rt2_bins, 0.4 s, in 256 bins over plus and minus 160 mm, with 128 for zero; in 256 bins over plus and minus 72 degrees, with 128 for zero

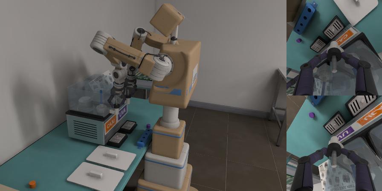R 331 -88 267, 20 -20 -96, 68 73 -1, 33, tips 0 -26 146, 0 24 146. L 331 96 267, 20 -19 -96, 68 73 0, 34, tips 0 25 146, 0 -25 147. Base. Camera -260 1303 868, 30 -88 -37, -94 -34 3

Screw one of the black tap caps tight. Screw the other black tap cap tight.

0 128 128 128 129 128 131 214 128 120 130 128 139 131 128 128 128 128 128 131 213 128 135 130 128 119 131 128 128 128
